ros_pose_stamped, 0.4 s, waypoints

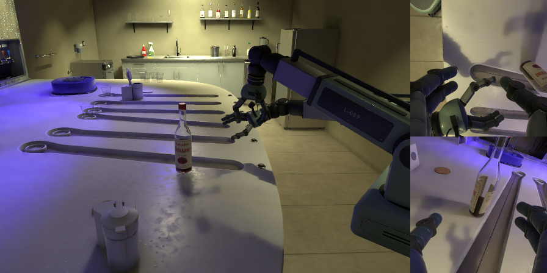R 736 28 1071, 58 74 -35, 82 -50 29, 104, tips 0 -61 146, 12 60 147, -12 60 147. L 604 82 1148, 17 -8 -98, 71 70 6, 59, tips 0 39 146, 12 -38 147, -12 -38 147. Camera -15 989 1477, 64 -69 -34, -73 -68 0
right_pose: {position: {x: 0.7365, y: 0.0281, z: 1.0706}, orientation: {x: -0.673, y: -0.473, z: -0.545, w: 0.165}}
right_gripper: {position: 0.1039}
right_thumb: {thumb_x: 0.0000, thumb_y: -0.0612, thumb_z: 0.1458}
right_index: {index_x: 0.0115, index_y: 0.0598, index_z: 0.1465}
right_middle: {middle_x: -0.0115, middle_y: 0.0598, middle_z: 0.1465}
left_pose: {position: {x: 0.6037, y: 0.0822, z: 1.1482}, orientation: {x: 0.385, y: 0.918, z: -0.005, w: 0.097}}
left_gripper: {position: 0.0592}
left_thumb: {thumb_x: 0.0000, thumb_y: 0.0387, thumb_z: 0.1457}
left_index: {index_x: 0.0115, index_y: -0.0376, index_z: 0.1466}
left_middle: {middle_x: -0.0115, middle_y: -0.0375, middle_z: 0.1465}

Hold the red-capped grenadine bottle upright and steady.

right_pose: {position: {x: 0.7970, y: 0.0756, z: 1.0477}, orientation: {x: -0.746, y: -0.261, z: -0.584, w: 0.185}}
right_gripper: {position: 0.1046}
right_thumb: {thumb_x: 0.0000, thumb_y: -0.0614, thumb_z: 0.1457}
right_index: {index_x: 0.0115, index_y: 0.0604, index_z: 0.1470}
right_middle: {middle_x: -0.0115, middle_y: 0.0604, middle_z: 0.1470}
left_pose: {position: {x: 0.6742, y: 0.1311, z: 1.2347}, orientation: {x: 0.620, y: 0.777, z: 0.065, w: 0.092}}
left_gripper: {position: 0.0593}
left_thumb: {thumb_x: 0.0000, thumb_y: 0.0390, thumb_z: 0.1458}
left_index: {index_x: 0.0115, index_y: -0.0379, index_z: 0.1466}
left_middle: {middle_x: -0.0115, middle_y: -0.0379, middle_z: 0.1466}
